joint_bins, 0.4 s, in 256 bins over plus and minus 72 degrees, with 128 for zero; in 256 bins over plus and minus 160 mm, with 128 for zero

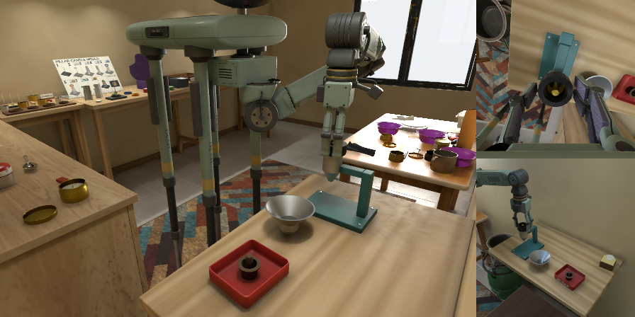R joints -44 115 63 118 56 100 -97, 553 -147 175, 0 0 -100, 24 -97 0, 65. Torso joints 517. Camera 814 -797 417, -60 70 -38, 76 65 -2

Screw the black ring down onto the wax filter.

127 131 129 128 127 126 48 139 128
